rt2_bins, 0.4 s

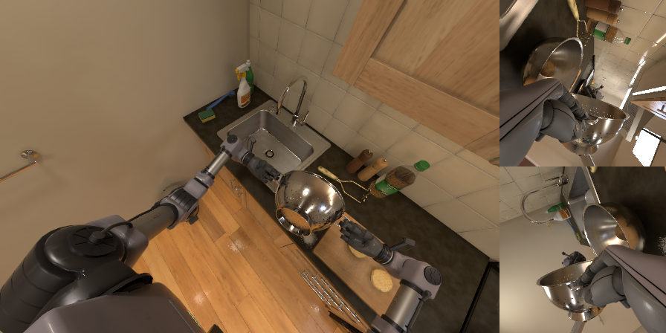R 489 -143 1162, -30 73 61, 32 68 -66, 0, tips 13 47 123, 21 50 125, 5 47 124, -12 43 56, -28 40 51. L 490 140 1162, -30 -73 61, -32 68 65, 0, tips 13 -47 122, 21 -50 125, 5 -48 124, -12 -43 56, -28 -40 51. Base. Camera 210 41 1732, 37 31 -88, 63 -77 0

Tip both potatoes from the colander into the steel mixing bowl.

0 135 128 128 127 145 128 255 128 128 128 128 128 128 128 128 128 128 128 128 128 128 128 136 128 127 129 144 128 255 128 128 128 128 128 128 128 128 128 128 128 128 128 128 128 128 128 128
